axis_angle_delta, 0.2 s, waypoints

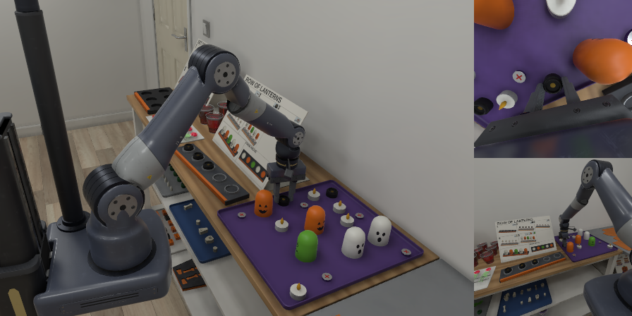R 555 156 25, 0 0 -100, -100 5 0, 37. Base. Camera 108 -792 738, 26 84 -48, 96 -28 2

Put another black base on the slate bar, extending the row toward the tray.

position: -0.1 0.1 1.3; rotation: -0.10 0.17 -0.98 0.3; gripper: 2.8
base: 0.0 0.0 0.0
